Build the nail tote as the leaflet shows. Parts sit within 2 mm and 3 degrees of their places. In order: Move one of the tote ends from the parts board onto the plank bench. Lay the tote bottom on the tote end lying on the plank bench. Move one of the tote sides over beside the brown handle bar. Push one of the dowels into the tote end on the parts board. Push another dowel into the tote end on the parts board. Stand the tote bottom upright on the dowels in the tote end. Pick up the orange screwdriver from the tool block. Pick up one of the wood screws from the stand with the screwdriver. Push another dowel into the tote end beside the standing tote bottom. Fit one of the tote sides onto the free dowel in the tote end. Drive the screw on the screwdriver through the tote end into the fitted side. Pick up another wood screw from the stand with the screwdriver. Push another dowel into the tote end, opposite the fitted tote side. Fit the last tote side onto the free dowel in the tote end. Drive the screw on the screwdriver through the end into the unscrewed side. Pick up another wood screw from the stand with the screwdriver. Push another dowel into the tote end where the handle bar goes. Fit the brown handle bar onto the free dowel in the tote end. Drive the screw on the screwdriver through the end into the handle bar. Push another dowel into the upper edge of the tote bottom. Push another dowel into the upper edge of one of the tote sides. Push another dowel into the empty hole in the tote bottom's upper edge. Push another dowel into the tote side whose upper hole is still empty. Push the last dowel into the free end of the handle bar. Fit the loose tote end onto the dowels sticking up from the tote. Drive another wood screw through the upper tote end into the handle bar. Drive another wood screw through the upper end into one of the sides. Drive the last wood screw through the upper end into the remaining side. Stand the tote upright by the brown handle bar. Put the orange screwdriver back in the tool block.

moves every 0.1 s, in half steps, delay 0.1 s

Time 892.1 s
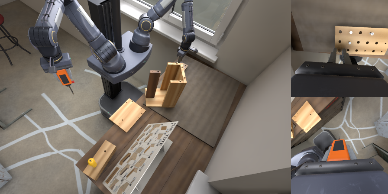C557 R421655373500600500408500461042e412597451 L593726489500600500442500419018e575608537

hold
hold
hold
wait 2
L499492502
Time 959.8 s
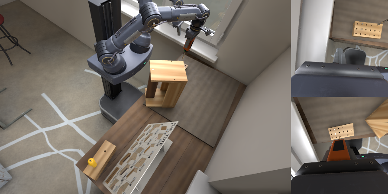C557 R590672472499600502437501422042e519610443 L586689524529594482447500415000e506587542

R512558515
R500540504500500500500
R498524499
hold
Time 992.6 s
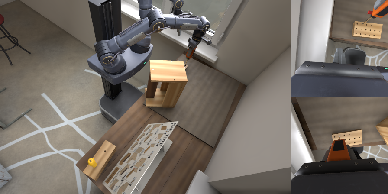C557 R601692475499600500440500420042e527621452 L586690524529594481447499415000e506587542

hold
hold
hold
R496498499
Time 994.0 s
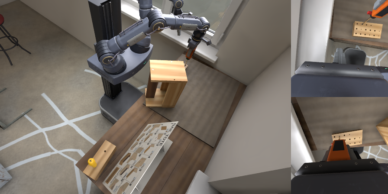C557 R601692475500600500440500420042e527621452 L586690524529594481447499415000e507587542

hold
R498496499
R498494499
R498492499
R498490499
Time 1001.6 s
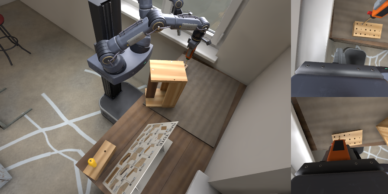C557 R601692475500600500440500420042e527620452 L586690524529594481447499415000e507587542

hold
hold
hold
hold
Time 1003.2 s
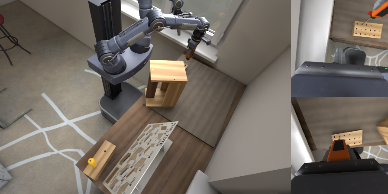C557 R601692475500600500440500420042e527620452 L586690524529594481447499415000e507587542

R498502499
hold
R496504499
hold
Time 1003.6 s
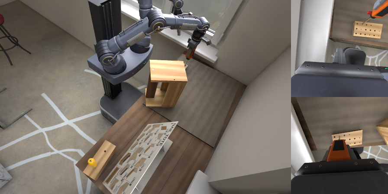C557 R601692475500600500440500420042e527621452 L586690524529594481447499415000e507587542

hold
hold
hold
hold
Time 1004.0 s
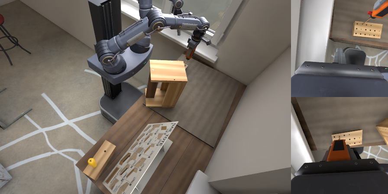C557 R601692475500600500440500420042e527620452 L586690524529594481447500415000e507587542

hold
R498502499
hold
hold
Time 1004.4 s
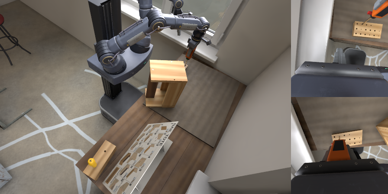C557 R601692475500600500440500420042e527620452 L586690524529594481447499415000e507587542

R496504499
hold
hold
hold
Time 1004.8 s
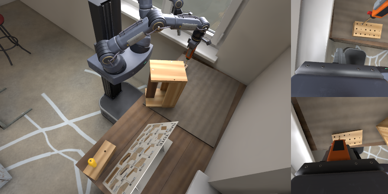C557 R601692475500600500440500420042e527620452 L586690524529594481447500415000e507587542

hold
hold
hold
hold
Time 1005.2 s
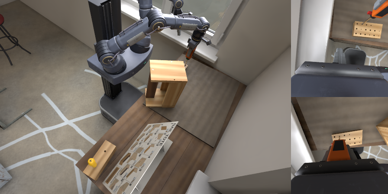C557 R601692475500600500440500420042e527620452 L586690524529594481447499415000e507587542

hold
hold
hold
hold
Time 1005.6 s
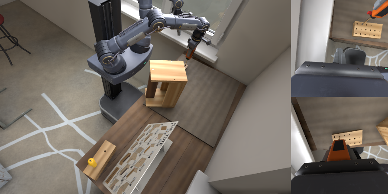C557 R601692475500600500440500420042e527620452 L586690524529594481447499415000e507587542

R496502499
hold
R496504499
hold
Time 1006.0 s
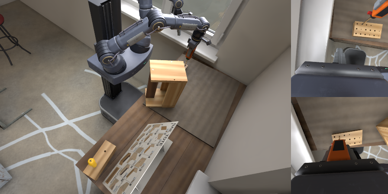C557 R601692475500600500440500420042e527620452 L586690524529594481447499415000e507587542

hold
hold
hold
hold
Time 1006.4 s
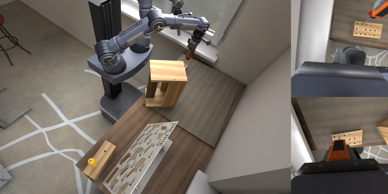C557 R601692475500600500440500420042e527620452 L586690524529594481447500415000e507587542

hold
R498502499
hold
hold
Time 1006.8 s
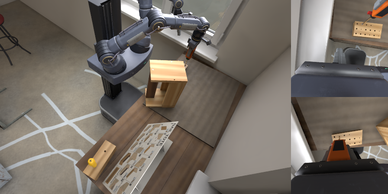C557 R601692475500600500440500420042e527620452 L586690524529594481447499415000e507587542

R496504499
hold
hold
hold
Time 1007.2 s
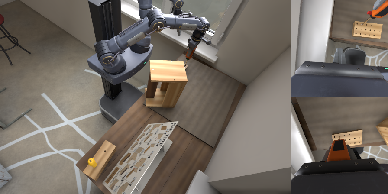C557 R601692475500600500440500420042e527620452 L586690524529594481447500415000e507587542

hold
hold
hold
hold
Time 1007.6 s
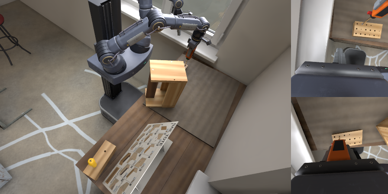C557 R601692475500600500440500420042e527620452 L586690524529594481447499415000e507587542

R496502499
hold
R496504499
hold
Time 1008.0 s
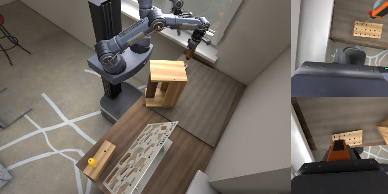C557 R601692475500600500440500420042e527620452 L586690524529594481447499415000e507587542

hold
hold
hold
hold
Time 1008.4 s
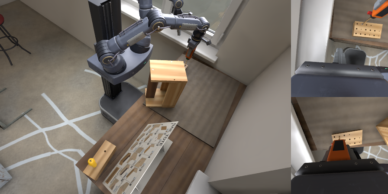C557 R601692475500600500440500420042e527620452 L586690524529594481447500415000e507587542

R498502499
hold
hold
hold
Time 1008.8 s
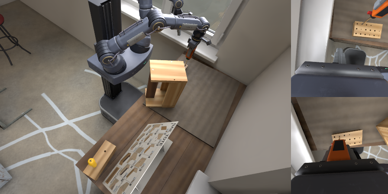C557 R601692475500600500440500420042e527621452 L586690524529594481447499415000e507587542

R496502499500504500500
R496500499500508500500
R496500499500512500500
R496498499500516500500
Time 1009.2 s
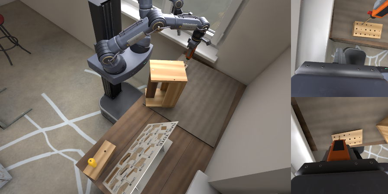C557 R601692475500600500437500422042e527620452 L586690524529594481447499415000e507587542

R498498499500516500500
R496498499500514500500
R496498500500514500500
R496498500500516500500
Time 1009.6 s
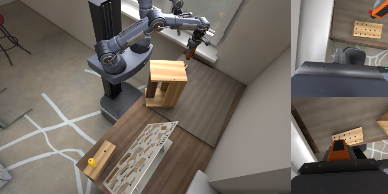C557 R601692475500600500429500429042e527620453 L586690524529594481447499415000e506587542

R496498500500516500500
R498498499500514500500
R498498499500514500500
R498500499500514500500
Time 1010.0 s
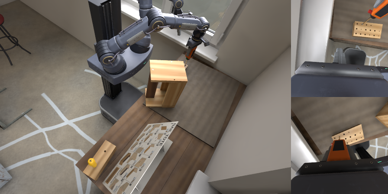C557 R601692475500600500422500437042e526620453 L586690524529594481447500415000e506587542

R496500499500514500500
R496498499500514500500
R498498499500514500500
R498498499500514500500
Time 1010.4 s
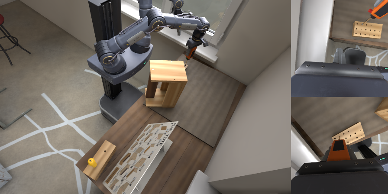C557 R601692475500600500417500445042e526620454 L586690524529594481447499415000e506587542

R497500503498516499500
R495498502498516499500
R496498500500514500500
R496500499500514500500
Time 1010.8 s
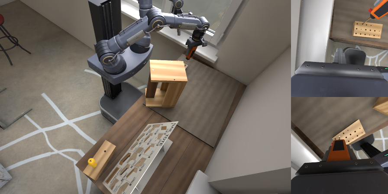C557 R601692475500600499411500455042e526620455 L586690524529594481447499415000e506587542

R496498499500514500500
R497498501500514500500
R497500501500514500500
R498500499500514500500
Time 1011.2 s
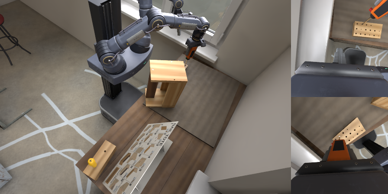C557 R601692475500600500407500463042e526620455 L586690524529594481447499415000e506587542

R498498499500514500500
R498498499500516500500
R498498499500514500500
R498498499500514500500
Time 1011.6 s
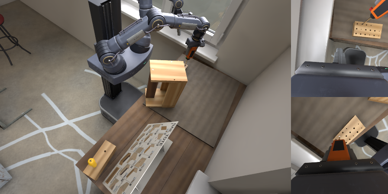C557 R601692475499600499403499475042e526621456 L586690524529594481447499415000e506587542

R494498498501514498500
R494498498501514498500
R498498499500516500500
R500498500499516502500
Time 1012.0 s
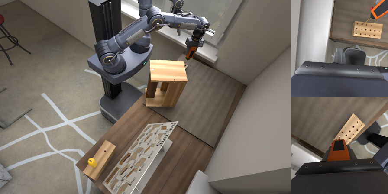C557 R601692475500600500401500484042e526620456 L586690524529594481447499415000e506587542

R498498499500514500500
R494500498501514498500
R498498499500514500500
R496498499500514500500
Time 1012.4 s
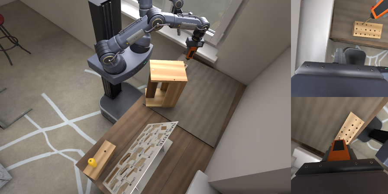C557 R601692475500600500400500495042e526621456 L586690524529594481447500415000e506587542

R498498499500514500500
R498498499500514500500
R496498499500514500500
R498498499500516500500
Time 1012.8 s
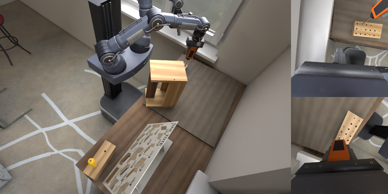C557 R601692475499600500400499505042e526621457 L586690524529594481447499415000e506587542

R497498503498516499500
R497498503498514499500
R498498499500514500500
R499498497502514501500
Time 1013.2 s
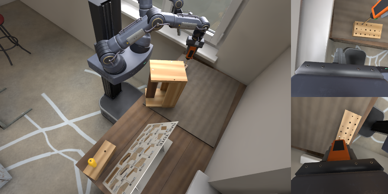C557 R601692475500600499401500516042e526621458 L586690524529594481447499415000e506587542

R497498501500512500500
hold
hold
hold
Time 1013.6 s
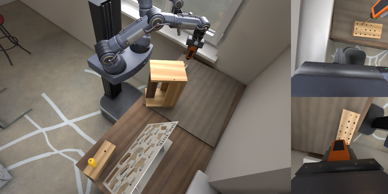C557 R601692475499600499403499523042e526622458 L586690524529594481447500415000e506587542

R496498499
R496500499
hold
R496502499
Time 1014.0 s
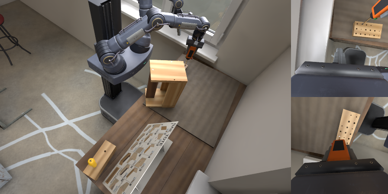C557 R601692475499600499403500523042e526622458 L586690524529594481447500415000e506587542

hold
hold
R498504499
hold
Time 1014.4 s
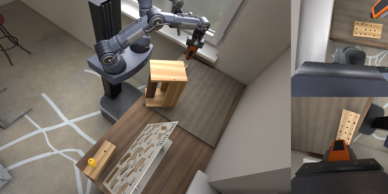C557 R601692475499600499403500522042e526622458 L586690524529594481447500415000e507587542

hold
R496502499
hold
hold
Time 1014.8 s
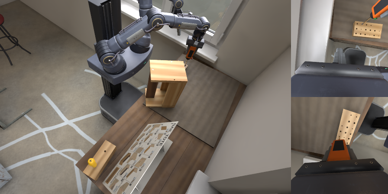C557 R601692475499600499403499522042e526622458 L586690524529594481447499415000e507587542

hold
hold
hold
hold
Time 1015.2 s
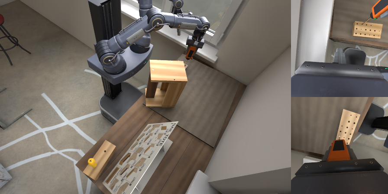C557 R601692475499600499403499522042e526622458 L586690524529594481447499415000e507587542

hold
hold
hold
hold
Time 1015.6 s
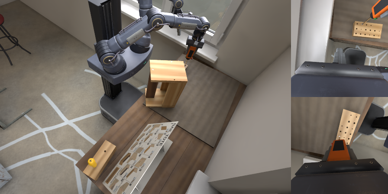C557 R601692475499600499403499522042e526622458 L586690524529594481447499415000e507587542

R496500499
R497498501
hold
R497496501
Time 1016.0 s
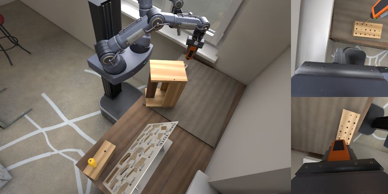C557 R601692475499600499403499523042e526622458 L586690524529594481447499415000e507587542

R496496499
hold
hold
hold
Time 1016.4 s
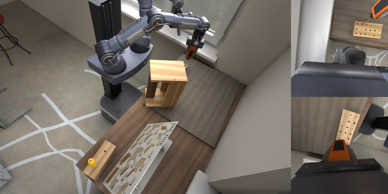C557 R601692475499600499403499523042e526622458 L586690524529594481447499415000e506587542

hold
hold
hold
R498498499
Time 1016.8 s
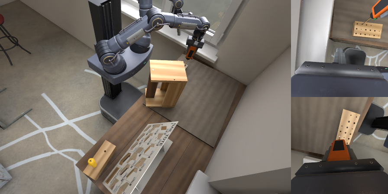C557 R601692475499600499403499523042e526622458 L586690524529594481447499415000e506587542

hold
hold
hold
hold
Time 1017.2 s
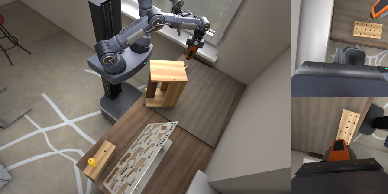C557 R601692475499600499403499523042e526622458 L586690524529594481447499415000e506587542

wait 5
R496496499
hold
hold
hold
R497496501
